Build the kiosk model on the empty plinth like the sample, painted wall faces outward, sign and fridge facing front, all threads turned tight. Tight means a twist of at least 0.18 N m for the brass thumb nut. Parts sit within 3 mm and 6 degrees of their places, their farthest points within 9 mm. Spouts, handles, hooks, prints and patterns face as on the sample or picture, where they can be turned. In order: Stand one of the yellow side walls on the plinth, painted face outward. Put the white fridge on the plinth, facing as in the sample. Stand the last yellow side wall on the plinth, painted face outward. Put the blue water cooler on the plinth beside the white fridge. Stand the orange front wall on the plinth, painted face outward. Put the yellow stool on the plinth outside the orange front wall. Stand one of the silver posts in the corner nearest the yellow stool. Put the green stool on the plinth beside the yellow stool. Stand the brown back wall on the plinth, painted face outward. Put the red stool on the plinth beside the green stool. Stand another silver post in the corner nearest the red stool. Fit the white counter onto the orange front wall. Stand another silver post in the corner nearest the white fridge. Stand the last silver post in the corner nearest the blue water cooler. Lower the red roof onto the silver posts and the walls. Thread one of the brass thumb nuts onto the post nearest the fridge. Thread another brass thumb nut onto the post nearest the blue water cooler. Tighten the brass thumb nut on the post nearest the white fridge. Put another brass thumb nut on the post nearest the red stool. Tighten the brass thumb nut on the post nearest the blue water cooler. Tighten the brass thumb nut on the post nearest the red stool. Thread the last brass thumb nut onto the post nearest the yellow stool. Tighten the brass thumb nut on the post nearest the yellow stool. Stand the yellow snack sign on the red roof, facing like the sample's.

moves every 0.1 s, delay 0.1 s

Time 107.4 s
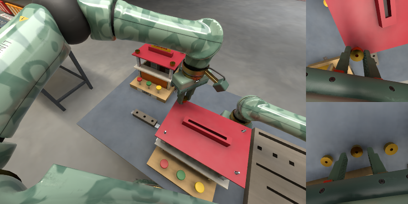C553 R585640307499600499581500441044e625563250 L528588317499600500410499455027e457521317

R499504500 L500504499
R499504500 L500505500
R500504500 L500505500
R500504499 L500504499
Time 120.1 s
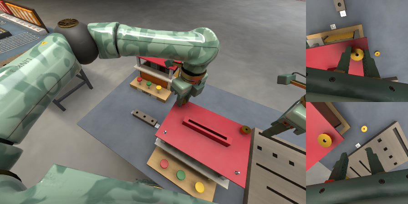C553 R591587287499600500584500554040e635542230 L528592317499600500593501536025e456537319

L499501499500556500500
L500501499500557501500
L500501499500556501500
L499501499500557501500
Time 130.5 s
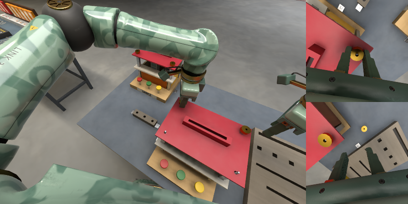C553 R591588287499600500584500554040e635542230 L528593317499600500538501592025e456528319

L500502499500554500500
L499502500499553500500
L499502500499553500500
L500502499500553500500
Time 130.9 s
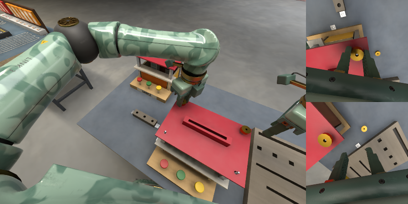C553 R591588287499600500584500554040e635542230 L528593318499600500594501535025e456537319

L500502499500553500500
L499502499500554500500
L499502500500553500500
L499502500500553501500e503523497
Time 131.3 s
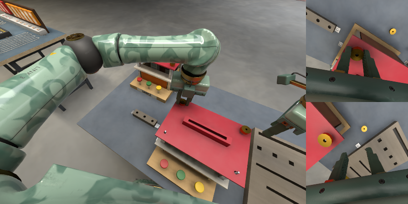C553 R591588287499600500584500554040e635542230 L528593317500600501585501447025e456544319

L500502500500554501500
L500502500500554500500
L499502500500552500500
L499502499500543500500
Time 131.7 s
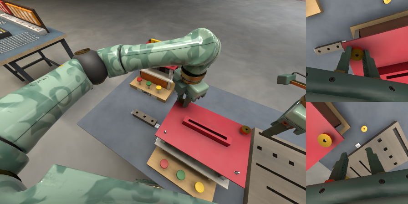C553 R591587287499600500584500554040e635542230 L528592317500600501530501405025e457553317

L499502499500532500500
L499502500500518500500
hold
hold
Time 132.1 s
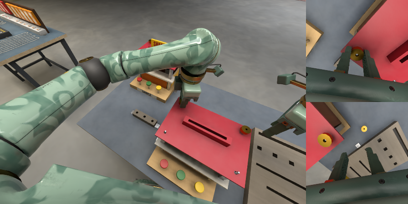C553 R591587287499600500584500554040e635542230 L528592317500600501492501400025e458555317

hold
L500501500500501500517
L500499500501500500500
L500490500501497500500
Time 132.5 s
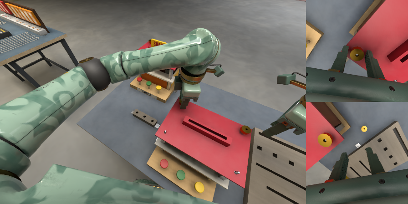C553 R591588287499600500584500554040e635542230 L528592317500600501492501400042e458555316

L499481499500493500500
L499477499499486500500
L500478500499480500500
L500484500500481500500
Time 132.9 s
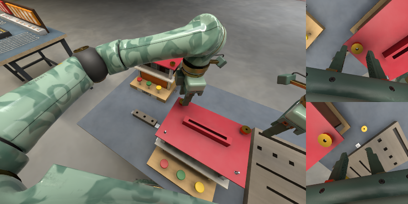C553 R591587287499600500584500554040e635542230 L528584317500600501513501401042e458545318

L500491499500486500500e501491501
L500496499500493500500
L500499500500498500500
hold
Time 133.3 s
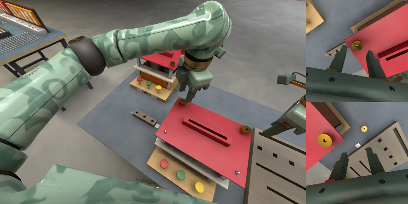C553 R591587287499600500584500554040e635542230 L528581317500600501526501403042e458543318

hold
hold
B500503494
B499508483
B499513470
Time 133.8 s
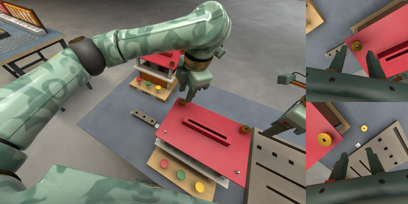C553 R591587287499600500584501554040e636542231 L528581317500600501525501403042e457543318

B499518459
B499523449
B498527440
B498530433
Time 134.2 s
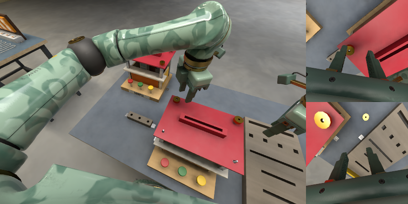C553 R591587287499600500584500554040e636542233 L528581317500600501525501403042e456543317

B499532430
B499534426
L499500500 B499534425
B498533427
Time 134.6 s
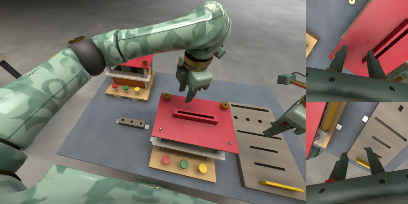C553 R591587287499600500584500554040e637542234 L528581317500600501525501403042e456543317

B498532429
B499529435
B499526441
B499522451
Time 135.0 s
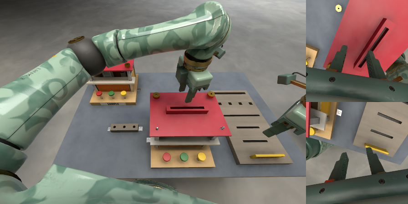C553 R591587287499600500584500554040e636542230 L528581317500600501525501403042e458543318

B499518460
B499513471
B499507485
hold
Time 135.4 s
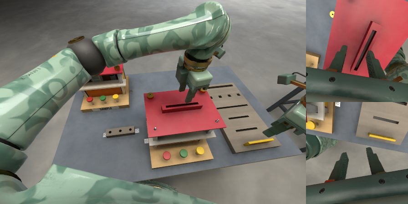C553 R591587287499600500584500554040e636542230 L528581317500600501525501403042e458543318

hold
hold
hold
L499496503500491501500
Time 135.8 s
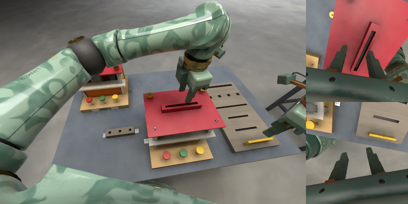C553 R591587287499600500584500554040e635542230 L528581317500600501527501404042e458543318

L498492508499482503500
L497488512497472505500
L497487515496463506500
L497487517495459505500
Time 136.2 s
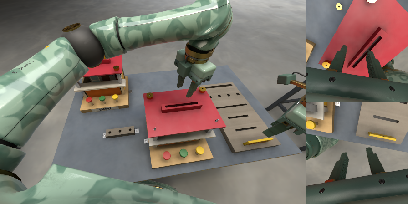C553 R591587287499600500584500554040e635542230 L527577322493600496562501422042e459533318

L498490517495458504503
L498493517494458504500
L499495517493458503500
L500498517493458501500
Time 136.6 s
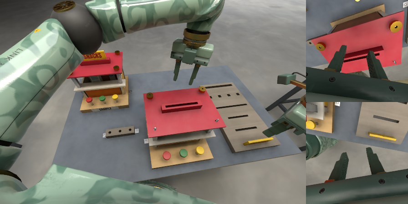C553 R591587287499600500584500554040e635542230 L527574331496598480599501484045e461526317

L500501518493457500500
L500505519492457499500
L501510518492458498500
L502517519493457497500
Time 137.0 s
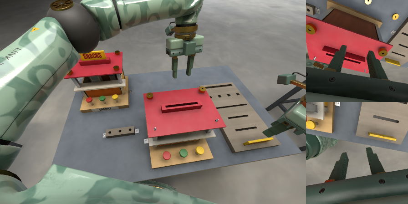C553 R591587287499600500584500554040e635542230 L527577339514595472588501548045e457527318

L502523520495458495500
L502532520496460495500e476516505
L501541519496463495500e478520504
L501550515498472495500e482527502
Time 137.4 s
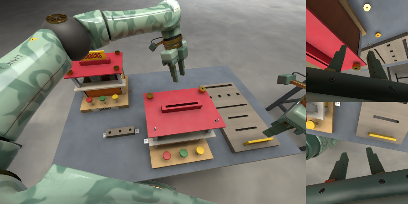C553 R591587287499600500584500554040e635542230 L528590347534592479551501586045e448535320

L501554510499481496500e489530500
L501553505500489497500e497530498
L500549501501496499500e503528497
L500545499501499500500e507526496
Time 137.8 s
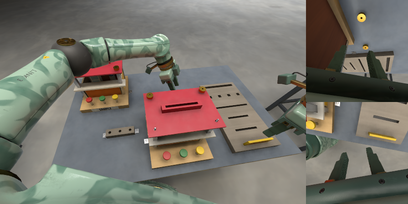C553 R591587287499600500584500554040e635542230 L528616350541590485533501594045e447548320

L500543499e509526494
L500542499e510526493
L499540499e512524493
L500534499
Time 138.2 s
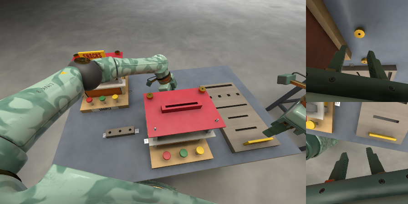C553 R591587287499600500584500554040e635542230 L528634350541590485533501594045e451559317

L500523500
L500512500
hold
hold
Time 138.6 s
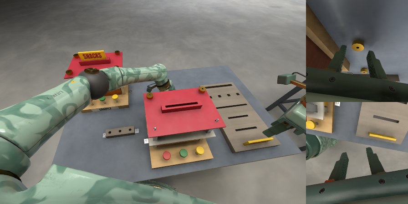C553 R591587287499600500584500554040e635542230 L529639350541590485533500594045e454563315

hold
L500505499
L500511499
L500512500
L500509500
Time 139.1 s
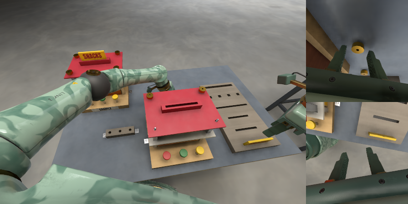C553 R591587287499600500584500554040e635542230 L529642350541590485533500594045e456566313

L500505500
hold
hold
L500499499500500500460
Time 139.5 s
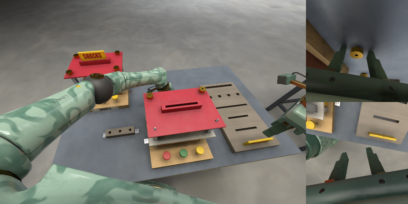C553 R591587287499600500584500554040e635542230 L529644350541590485533500594045e457566313

L500499499500500500460
L499500500500500500464
L499500500
hold
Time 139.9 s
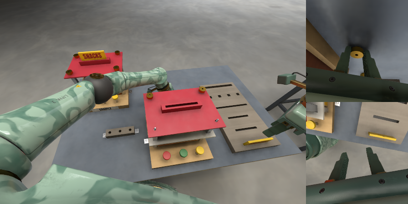C553 R591587287499600500584500554040e635542230 L529644350541590485533500594027e457566313

hold
L500488499
L500476499
L500466500
L500461500e487476510
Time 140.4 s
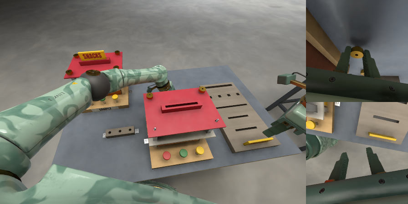C553 R591587287499600500584500554040e635542230 L529635350541590486533500594027e452561316

L500458500e488473510
R499499501 L500459499e489475507
R493499507500496500500 L500457499e490475506
R485498515500492500500 L499453498e490473505
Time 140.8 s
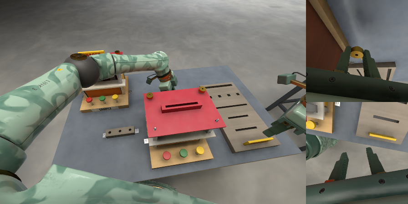C553 R591587288499600500584500555040e635543232 L529619350541590486533500594027e447550319

R476497525500487500500 L498449495e487470504
R469495533500483500503 L495445491e484467503
R465493537500481500500 L492446484e482466502
R464492539501480500500 L490449477e477467499
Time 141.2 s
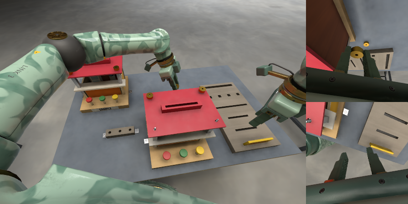C553 R580586300499600499570501572043e628545252 L527596347541590486533500594027e440535321

R464492538501480500500 L487455469e474471497
R464491539500480500500 L483460461e469471494
R464492539501480500500 L480469455e467476492
R464495538501481500500 L478478452e470480491
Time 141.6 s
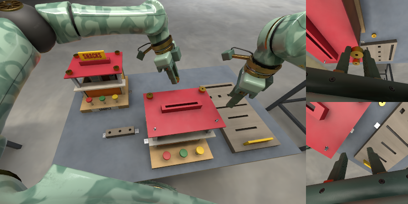C553 R562582320500600499541501591043e614546273 L519577330541590486533499595027e427523318

R468500534501483500500 L478487449e471484490
R474505528501486500500 L477496448e472491490
R484510518501491500500 L477504448e475494490
R492512509501495500500 L477510447
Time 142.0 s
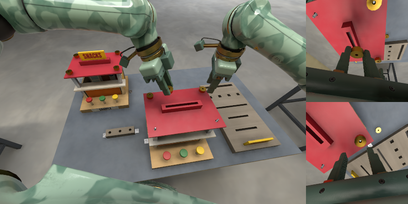C553 R551583331500600499522501598043e600549283 L510574311541590486533499594027e414517314

R498508503 L480519453
R500503500 L483525460
L489525474
L495519487
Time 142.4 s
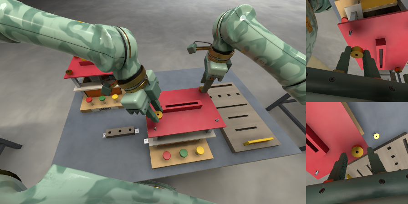C553 R550586333500600499519501598043e599551283 L502582292541590486533500594027e409520313

L498511495
hold
hold
hold
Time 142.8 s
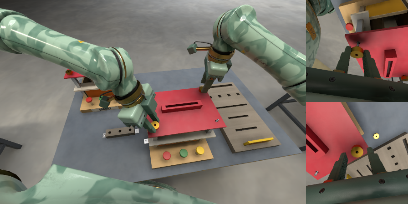C553 R550586333500600500520500598043e599551283 L501586290541590485533500594027e409522313

R500500500
R500502500 L501501500
R499504499 L501503500
R499505499 L500504499
R500504500 L500504499
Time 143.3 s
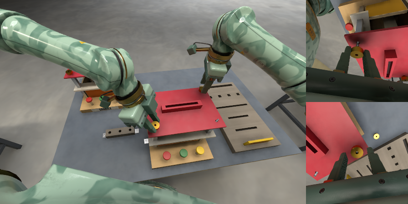C553 R550587333500600500520501598043e599553283 L501587290541590485533500594027e409523313

R500504500 L500505500
R500504499 L500505500
R500504499 L499504499
R500504499 L499503499
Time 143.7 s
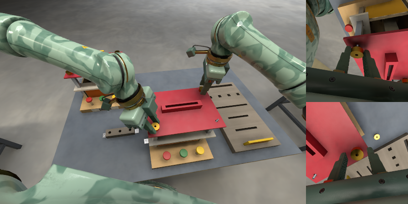C553 R550589333500600500520501598043e599554283 L501590290541590485533500594027e410525314

R499504500
R499503500
hold
R500500499
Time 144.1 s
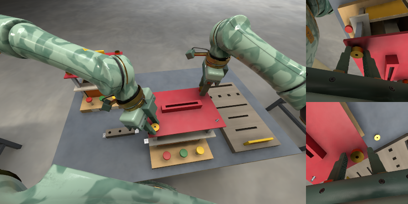C553 R550591333500600500520501598043e599555283 L501590290541590485533500594026e409525314

R500500499500499501460
R500500499500499501460
R500499499500500500474
L500500500501500500500
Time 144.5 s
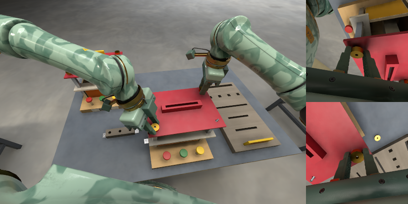C553 R550591333499600500519501598026e599556282 L501590290541590485533500594026e409525314

R500499500
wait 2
R500500500500515500500 L500500500500500500514
R500500500500530500500 L500499500
R500500500500543500500
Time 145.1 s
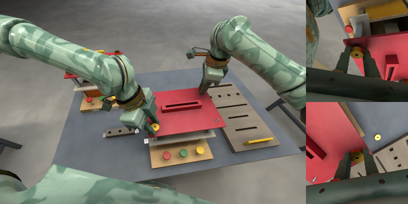C553 R550591333499600499534501594026e600554283 L501590290540590485533501594040e410525314

R500500499500552500500 L500498500
R501500499500556500500 L501489501501498500500
R501500500500556500500 L501479503501494501500
R501501499500556500500 L502477509501483504500
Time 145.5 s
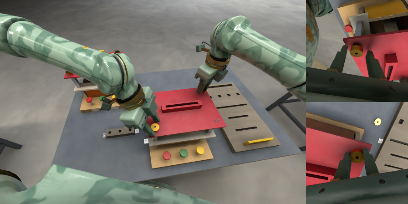C553 R550591333499600500595501532026e602546283 L501586291541591488529500596040e410521313

R501501499500556500500 L503479515501472506500
R501501499500556500500e501488500 L504483517500464508500
R500501500500557500500 L503487516499459509500
R500501499500556500500 L501492513497457509500
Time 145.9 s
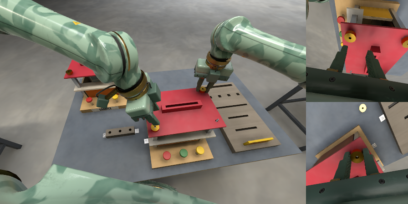C553 R550592333500600500586500449026e603541283 L502579298531595507478500598040e418505311

R500501499499556500500 L500495508496456509500e535460487
R500501499499556500500 L499499503495457508500e536464485
R500501499500556500500 L499502497493457507500
R500501499500556500500 L498505492492457506500
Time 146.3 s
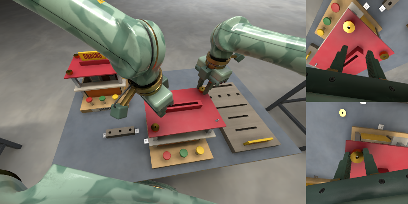C553 R550592333500600500517500402026e603534283 L502578300510599514422500563040e433490305

R500501499500556500500 L498508488492458505500
R499501499500557500500 L498512484492459503500
R499501499500556500500 L498514482492462501500
R499501499499555500500 L498514485493471500500
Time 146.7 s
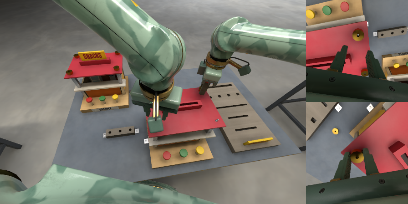C553 R550592333500600500445500416026e602527283 L501582295500600506401499512040e444484301

R500501500499553500500 L499513489495481500500
R500501500500533500500 L499507494498491500500
hold
R499500499500501500500
